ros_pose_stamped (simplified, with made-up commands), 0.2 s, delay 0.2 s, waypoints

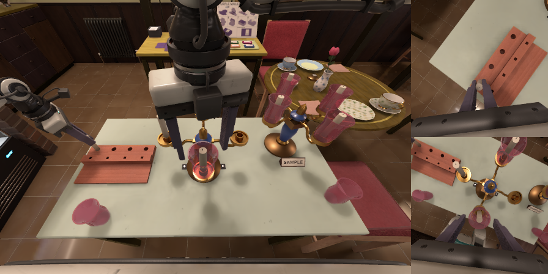R 333 6 295, 0 -1 -100, 26 -96 1, 82. L 522 467 84, 15 -15 -98, -71 -71 0, 16. Base. Head 0 50. Camera 147 0 552, 64 0 -77, 0 -100 0
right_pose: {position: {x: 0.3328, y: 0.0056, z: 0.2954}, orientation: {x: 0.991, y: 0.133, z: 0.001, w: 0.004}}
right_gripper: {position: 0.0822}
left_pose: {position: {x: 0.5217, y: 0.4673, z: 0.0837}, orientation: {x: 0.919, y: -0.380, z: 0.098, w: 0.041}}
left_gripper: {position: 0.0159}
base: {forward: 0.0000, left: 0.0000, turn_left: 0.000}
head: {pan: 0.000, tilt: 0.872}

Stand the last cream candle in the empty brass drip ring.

right_pose: {position: {x: 0.3327, y: 0.0045, z: 0.3079}, orientation: {x: 0.992, y: 0.127, z: 0.001, w: 0.000}}
left_pose: {position: {x: 0.5217, y: 0.4668, z: 0.0967}, orientation: {x: 0.919, y: -0.380, z: 0.098, w: 0.041}}
left_gripper: {position: 0.0000}
